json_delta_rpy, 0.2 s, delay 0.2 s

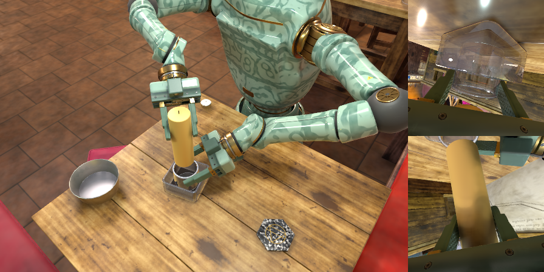R 629 225 212, 43 75 -49, -87 50 0, 49. L 625 217 63, 84 -36 -41, 39 92 0, 67. Camera 878 628 690, -42 -55 -72, -77 63 -2

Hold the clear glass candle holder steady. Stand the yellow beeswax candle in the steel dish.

{"right": {"position": {"x": 0.0, "y": -0.1, "z": 0.0}, "grip": 0.36}, "left": {"position": {"x": 0.0, "y": -0.1, "z": 0.0}, "grip": 0.52}}
